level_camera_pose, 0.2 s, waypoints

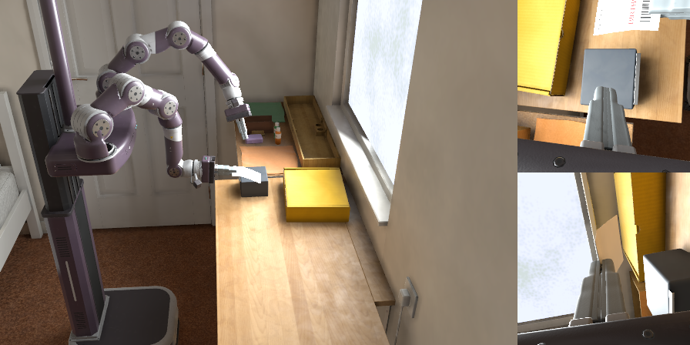R -94 1058 1774, 100 6 0, -6 100 -2, 0. L -55 985 1921, 28 84 -46, -95 32 1, 0. Base. Camera 1209, 0 51 86, 100 0 0
R476765694600506500494600498000 L486746730528584454405532501000 B500500500

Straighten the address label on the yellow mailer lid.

R478765694600505501495600498002 L488747730527585455405531501002 B587499499
